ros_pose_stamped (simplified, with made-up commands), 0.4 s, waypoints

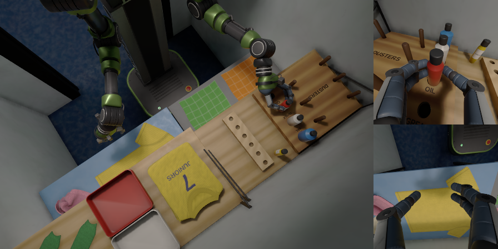R 320 -420 202, 0 0 -100, 0 100 0, 60, tips 0 -39 145, 12 38 146, -12 38 146. L 663 240 405, 88 21 -42, 23 -97 0, 25, tips 0 20 145, 12 -22 146, -12 -22 146. Base. Camera 664 -231 1376, -16 10 -98, 57 82 0
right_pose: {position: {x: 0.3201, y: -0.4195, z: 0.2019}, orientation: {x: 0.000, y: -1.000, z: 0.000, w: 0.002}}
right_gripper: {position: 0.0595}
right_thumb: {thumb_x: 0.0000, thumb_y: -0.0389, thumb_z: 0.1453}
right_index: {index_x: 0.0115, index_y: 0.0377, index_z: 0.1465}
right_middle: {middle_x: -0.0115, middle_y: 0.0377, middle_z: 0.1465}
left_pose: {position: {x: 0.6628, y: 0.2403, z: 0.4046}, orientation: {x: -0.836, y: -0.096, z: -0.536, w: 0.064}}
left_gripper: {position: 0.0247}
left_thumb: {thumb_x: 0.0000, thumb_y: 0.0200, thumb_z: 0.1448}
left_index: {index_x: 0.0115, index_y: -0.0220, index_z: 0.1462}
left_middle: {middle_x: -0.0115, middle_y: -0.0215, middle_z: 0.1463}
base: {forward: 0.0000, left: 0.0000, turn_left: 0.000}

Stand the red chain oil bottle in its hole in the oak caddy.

right_pose: {position: {x: 0.3201, y: -0.4194, z: 0.2020}, orientation: {x: 0.000, y: -1.000, z: 0.000, w: 0.001}}
right_gripper: {position: 0.0599}
right_thumb: {thumb_x: 0.0000, thumb_y: -0.0391, thumb_z: 0.1454}
right_index: {index_x: 0.0115, index_y: 0.0375, index_z: 0.1466}
right_middle: {middle_x: -0.0115, middle_y: 0.0375, middle_z: 0.1466}
left_pose: {position: {x: 0.6631, y: 0.2407, z: 0.3944}, orientation: {x: -0.836, y: -0.096, z: -0.536, w: 0.064}}
left_gripper: {position: 0.0098}
left_thumb: {thumb_x: 0.0000, thumb_y: 0.0055, thumb_z: 0.1394}
left_index: {index_x: 0.0115, index_y: -0.0101, index_z: 0.1423}
left_middle: {middle_x: -0.0115, middle_y: -0.0089, middle_z: 0.1424}
base: {forward: -0.0001, left: 0.0000, turn_left: 0.000}
